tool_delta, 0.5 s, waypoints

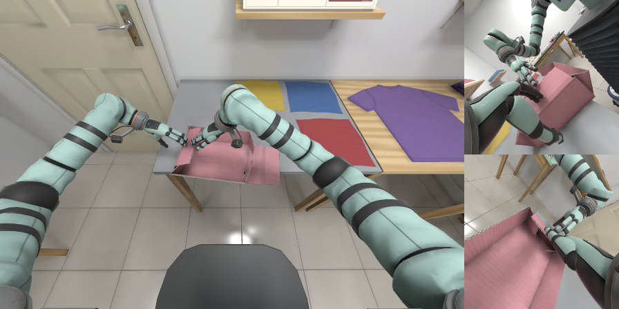R -52 430 311, 16 98 8, -98 14 17, 24, tips 47 87 63, 23 121 81, 4 126 89. L -207 452 333, 32 95 -4, -94 32 13, 70, tips 13 2 104, 18 -80 105, 4 -81 105. Base. Head 0 45. Camera 1280, 0 84 54, 100 0 0

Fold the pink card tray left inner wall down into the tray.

R501502512500500500501t500500500i500500500m500503495 L500501503499500500499t500500500i500500500m501501500 B500500500
